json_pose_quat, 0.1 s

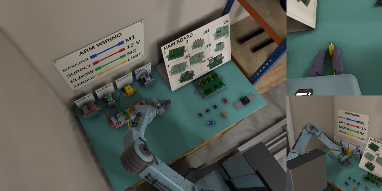R -54 -526 20, -78 -8 -62, -11 99 1, 26. Base. Camera 267 -184 1306, -18 -33 -93, -87 50 -1
{"arm": {"position": [-0.054, -0.526, 0.020], "rotation": [0.438, 0.050, -0.897, 0.020], "gripper": 0.026}, "base": [0.000, 0.000, 0.000]}

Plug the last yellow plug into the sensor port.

{"arm": {"position": [-0.055, -0.526, 0.013], "rotation": [0.438, 0.051, -0.897, 0.020]}}
